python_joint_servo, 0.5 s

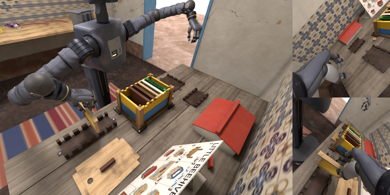R joints -40 60 70 121 117 -105 -54, 259 -425 184, 0 0 -100, 32 95 0, 12, tips 15 32 124, 24 59 125, 6 59 126, -9 40 59, -21 39 54. L joints 125 74 -105 94 110 -72 -14, 520 379 298, 0 0 -100, -82 57 0, 21, tips 15 -29 124, 23 -65 125, 7 -65 125, -10 -40 66, -21 -39 59. Torso joints 632. Base. Camera 667 -678 635, -31 67 -67, 89 45 4
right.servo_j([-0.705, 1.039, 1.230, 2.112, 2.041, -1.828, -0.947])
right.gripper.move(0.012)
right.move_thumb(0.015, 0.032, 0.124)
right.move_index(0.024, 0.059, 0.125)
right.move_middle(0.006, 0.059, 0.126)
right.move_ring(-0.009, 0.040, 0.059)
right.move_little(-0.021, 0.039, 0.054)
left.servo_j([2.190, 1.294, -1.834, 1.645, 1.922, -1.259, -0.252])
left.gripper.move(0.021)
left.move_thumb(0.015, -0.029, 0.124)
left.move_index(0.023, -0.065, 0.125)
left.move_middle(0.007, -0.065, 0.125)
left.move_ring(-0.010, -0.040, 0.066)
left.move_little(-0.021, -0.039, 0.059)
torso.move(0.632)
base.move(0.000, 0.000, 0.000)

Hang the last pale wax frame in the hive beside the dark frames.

right.servo_j([-0.649, 1.382, 1.255, 2.144, 2.218, -1.650, -0.624])
right.gripper.move(0.000)
right.move_thumb(0.016, 0.044, 0.121)
right.move_index(0.023, 0.053, 0.123)
right.move_middle(0.006, 0.052, 0.123)
right.move_ring(-0.010, 0.042, 0.056)
right.move_little(-0.021, 0.041, 0.051)
left.servo_j([2.189, 1.295, -1.835, 1.645, 1.922, -1.258, -0.253])
